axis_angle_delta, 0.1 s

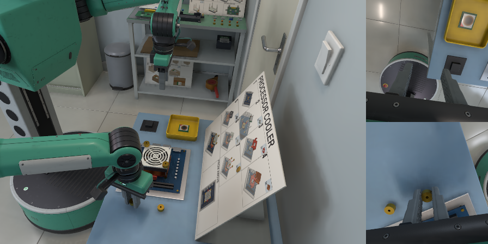R 651 -341 26, 0 0 -100, -100 4 0, 17. L 552 72 139, 0 -1 -100, 25 -97 1, 48. Camera 909 -684 675, -26 71 -66, 93 37 4

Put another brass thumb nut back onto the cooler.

right position: 0.0 0.1 3.6; rotation: 0.00 0.00 1.00 22.8; gripper: 1.0
left position: 0.0 0.0 0.0
